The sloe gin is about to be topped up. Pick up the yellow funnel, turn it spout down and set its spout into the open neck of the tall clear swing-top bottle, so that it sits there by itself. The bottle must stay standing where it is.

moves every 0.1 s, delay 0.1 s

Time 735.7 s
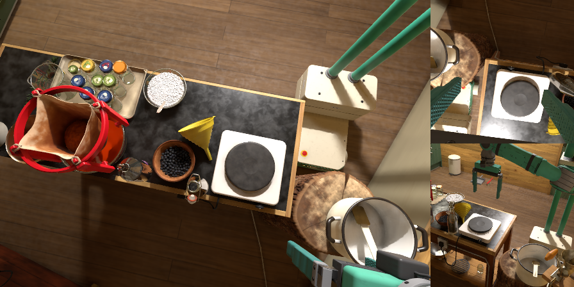C578 R552604222500600501402500521128e644558209

hold
R497502503500501500500
R493504508499502500500
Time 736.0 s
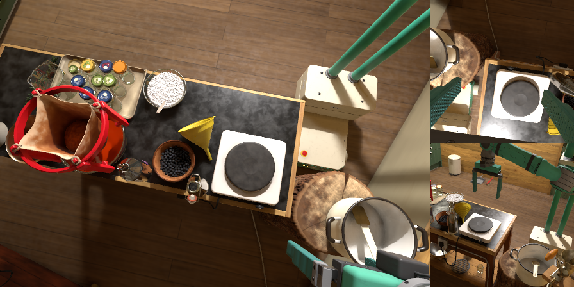C578 R551604222500600501402500521128e644558209

R487508516498505499500
R482513524497508498500
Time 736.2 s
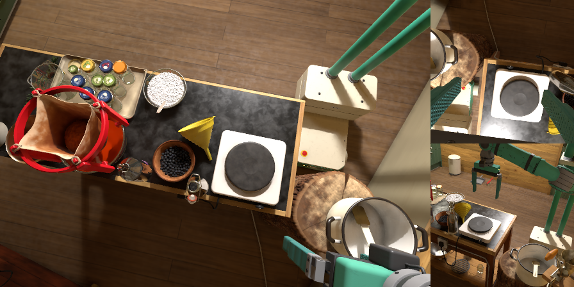C578 R549605225500600499403501524128e641559210

R477517530495511498500
R474518533494514498500
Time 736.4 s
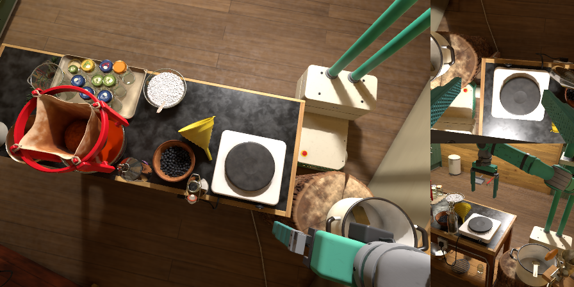C578 R544609232502600496405503532128e634559213

R473518534493516497500
R474517532493516497500
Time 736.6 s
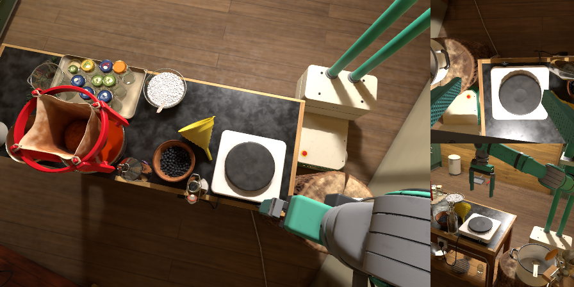C578 R539612237503600492409506540128e631560215

R475516530493516497500
R476516529493516497500
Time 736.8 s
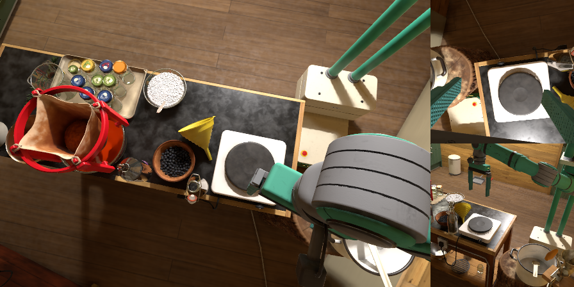C578 R533617246504599485416512553128e619561222

R476515529493516498500
R476515529493516498500
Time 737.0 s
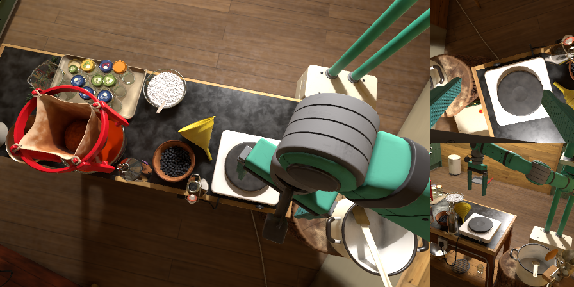C578 R528620252504598479423517562128e612562226

R475516529493516498500
R474516531493516497500
